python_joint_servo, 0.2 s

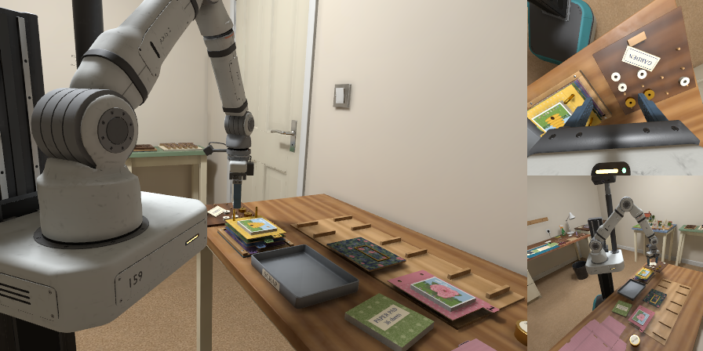R joints -85 38 113 0 29 63, 102 487 74, 0 0 -100, -38 93 0, 82. Torso joints 542. Base. Camera 477 -403 363, -31 93 -22, 94 32 4
arm.servo_j([-1.485, 0.667, 1.971, -0.004, 0.504, 1.102])
arm.gripper.move(0.082)
torso.move(0.542)
base.move(0.000, 0.000, 0.000)

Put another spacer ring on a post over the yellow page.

arm.servo_j([-1.505, 0.710, 1.941, 0.008, 0.483, 1.033])
